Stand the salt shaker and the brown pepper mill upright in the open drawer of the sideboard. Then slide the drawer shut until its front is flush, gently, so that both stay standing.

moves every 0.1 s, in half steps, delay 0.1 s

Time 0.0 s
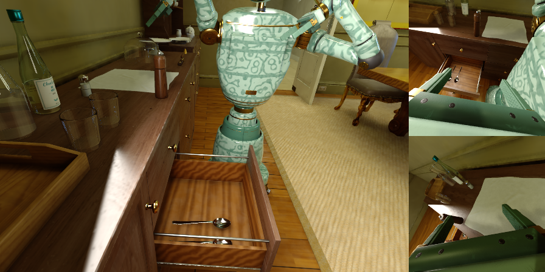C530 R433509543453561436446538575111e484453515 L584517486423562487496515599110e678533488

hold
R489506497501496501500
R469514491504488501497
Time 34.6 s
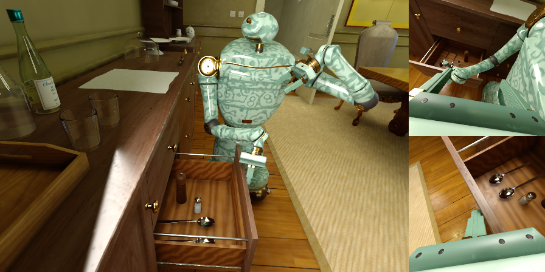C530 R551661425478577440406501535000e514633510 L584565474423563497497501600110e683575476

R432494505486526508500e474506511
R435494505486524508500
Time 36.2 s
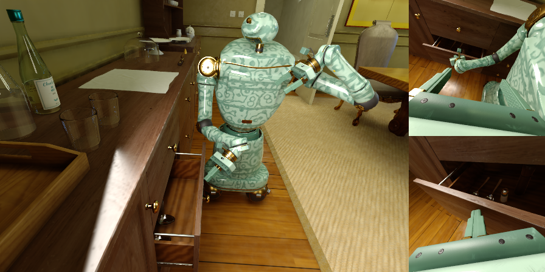C530 R505659427429554455447501585000e505635513 L584565474423563497497501600110e683575476

R436496515498528507500
R435496513497528506500
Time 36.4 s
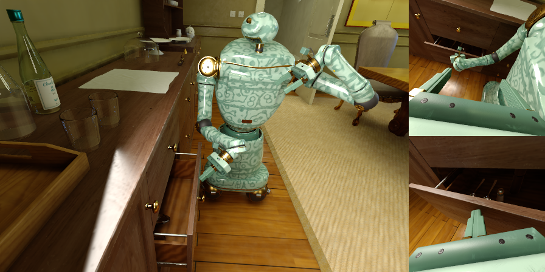C530 R499659428425553461454501589000e504634512 L584565474423563497497501600110e683575476

R433496515497530506500
R432496516498530507500
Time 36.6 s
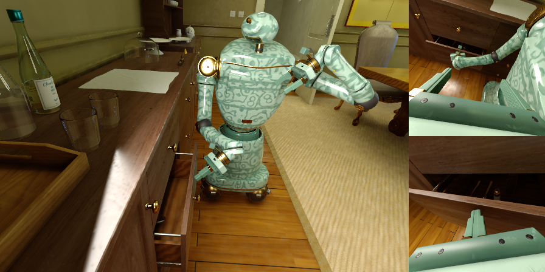C530 R494659429421552467462501592000e504634511 L584565474423563497497501600110e683575476

R435498516500530506500
R436498515500528506500
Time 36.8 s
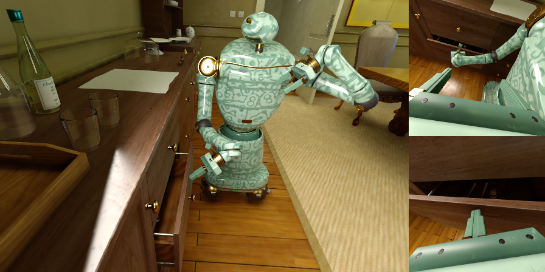C530 R487658430417550476473501596000e504633510 L584565474423563497497501600110e683575476

R440498513500526506500
R446498513500524506500e486494483
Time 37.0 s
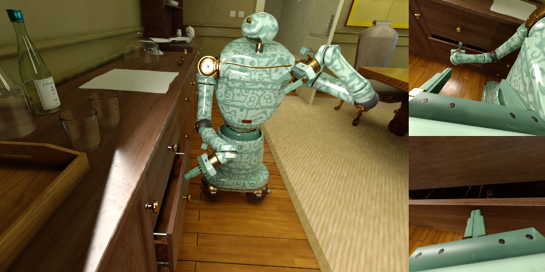C530 R482658430415549482480501598000e503633508 L584565474423563497497501600110e683575476

R452498513500522506500
R459498512
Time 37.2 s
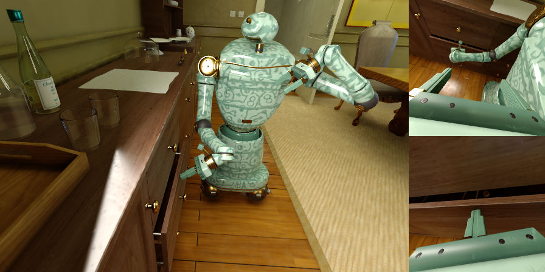C530 R478658431413548488487501599000e502632506 L584565474423564497497501600110e683575476

R462498512500508503500
R465498509
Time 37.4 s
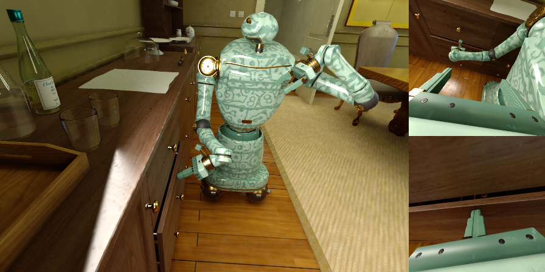C530 R476658431413548489488501599000e501632506 L584565474423563497497501600110e683575476

R467498509
R467500509
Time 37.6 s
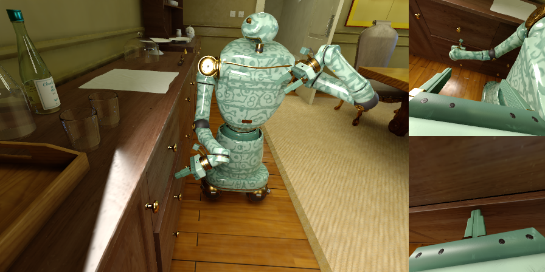C530 R474658431413548490489501599000e499632506 L584565474423563497497501600110e683575476

R470498509
R476498510
